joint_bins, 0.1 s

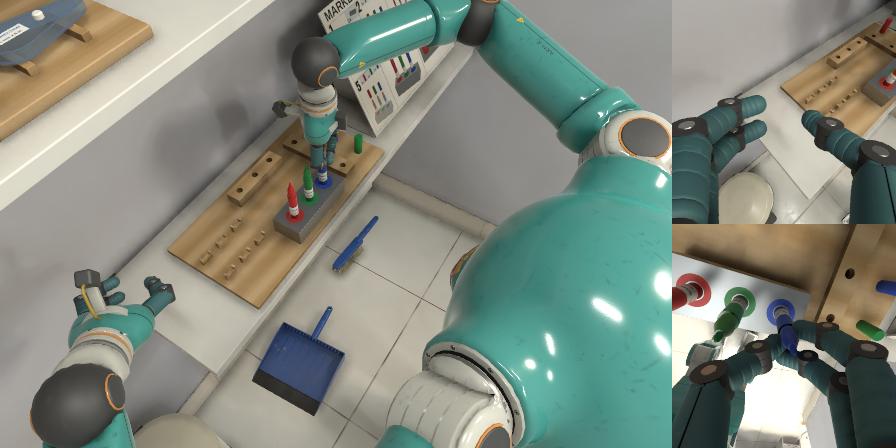R joints 123 44 -76 93 -84 96 -43, 512 -34 129, 8 -9 -99, 50 -86 12, 0, tips 0 -7 144, 12 14 146, -12 -1 143. L joints -8 83 56 121 -77 56 -98, 474 372 223, 70 -43 -57, -54 -84 -2, 29, tips 0 24 145, 12 -23 146, -12 -22 146. Torso joints 378. Base. Camera 64 391 790, 40 -41 -82, -73 -69 -2

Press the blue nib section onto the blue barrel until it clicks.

128 129 127 129 128 127 129 0 128 128 128 128 128 128 128 128 128 128 128 129 128 129 129 128 59 128 128 128 128 128 128 128 128 128 127 128 128 128
